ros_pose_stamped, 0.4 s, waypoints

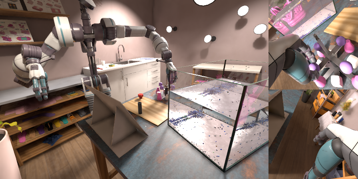R 447 -362 252, 0 0 -100, 100 0 0, 119, tips 21 -14 152, 30 130 154, 6 130 155. L 449 589 136, 0 -1 -100, -99 17 0, 23, tips 22 -36 153, 30 -81 154, 5 -79 154. Camera 1262 -199 470, -84 42 -34, 47 88 -7
right_pose: {position: {x: 0.4473, y: -0.3623, z: 0.2516}, orientation: {x: -0.707, y: -0.707, z: 0.000, w: 0.000}}
right_gripper: {position: 0.1190}
right_thumb: {thumb_x: 0.0213, thumb_y: -0.0136, thumb_z: 0.1519}
right_index: {index_x: 0.0299, index_y: 0.1296, index_z: 0.1536}
right_middle: {middle_x: 0.0057, middle_y: 0.1303, middle_z: 0.1545}
left_pose: {position: {x: 0.4485, y: 0.5893, z: 0.1364}, orientation: {x: 0.645, y: -0.764, z: 0.002, w: 0.002}}
left_gripper: {position: 0.0234}
left_thumb: {thumb_x: 0.0217, thumb_y: -0.0363, thumb_z: 0.1530}
left_index: {index_x: 0.0303, index_y: -0.0809, index_z: 0.1543}
left_middle: {middle_x: 0.0055, middle_y: -0.0792, middle_z: 0.1543}

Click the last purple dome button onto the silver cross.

right_pose: {position: {x: 0.4472, y: -0.3624, z: 0.2517}, orientation: {x: -0.707, y: -0.707, z: 0.000, w: 0.000}}
right_thumb: {thumb_x: 0.0212, thumb_y: -0.0135, thumb_z: 0.1519}
right_index: {index_x: 0.0300, index_y: 0.1295, index_z: 0.1536}
right_middle: {middle_x: 0.0057, middle_y: 0.1302, middle_z: 0.1545}
left_pose: {position: {x: 0.4481, y: 0.5898, z: 0.1277}, orientation: {x: 0.645, y: -0.764, z: 0.002, w: 0.002}}
left_gripper: {position: 0.0086}
left_thumb: {thumb_x: 0.0226, thumb_y: -0.0481, thumb_z: 0.1499}
left_index: {index_x: 0.0298, index_y: -0.0746, index_z: 0.1527}
left_middle: {middle_x: 0.0058, middle_y: -0.0746, middle_z: 0.1527}
